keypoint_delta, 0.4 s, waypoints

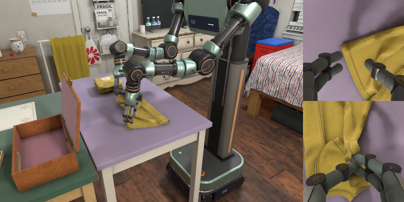R -154 478 1017, 12 92 -38, -89 -7 -45, 0, tips 0 -2 141, 12 7 145, -12 7 145. L -105 504 827, -12 98 16, 28 -12 95, 36, tips 0 27 146, 12 -26 147, -12 -26 147. Base. Camera 563, -1 46 89, 100 3 0

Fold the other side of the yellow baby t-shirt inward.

R500500500t500516490i500483492m500484492 L488503512494506477518499481t500500500i500500500m500500500 B500500500
